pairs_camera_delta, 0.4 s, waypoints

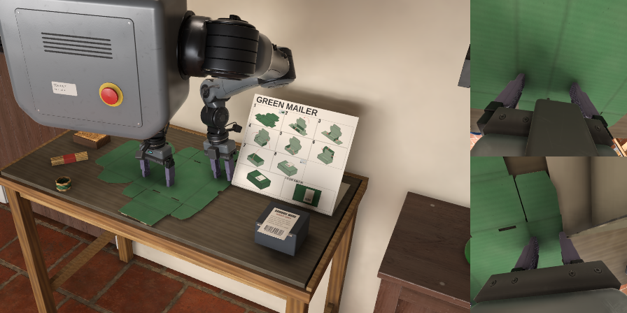R -36 59 1610, 13 89 43, 84 14 -53, 42. L -251 67 1607, -1 85 52, 84 29 -46, 92. Base. Camera 927, 2 -85 -52

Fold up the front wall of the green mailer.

R: position x=+14 y=+4 z=-7 rotation rx=-0.4 ry=+0.4 rz=-0.7 grip=+2 | L: position x=-10 y=+9 z=+8 rotation rx=-0.1 ry=-0.7 rz=+0.3 grip=+2 | base forward=+0 left=+0 turn_left=+0.0
